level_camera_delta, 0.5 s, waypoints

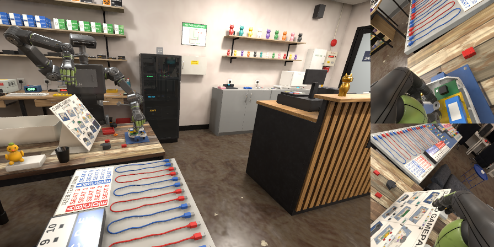R -710 137 1131, 0 100 0, 41 0 -91, 96, tips 15 -12 123, 21 106 124, 4 106 125, -13 107 122, -28 104 102. L -316 440 1120, 0 100 2, -54 -2 84, 4, tips 14 -34 123, 16 -61 124, 6 -44 68, -10 -40 60, -22 -40 54. Base. Camera 1244, 1 32 95, 100 -4 0

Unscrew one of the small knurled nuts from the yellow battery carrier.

R501500500 L499498495499592501496t502501501i500501501m500501507r500500506l500501505 B500500500
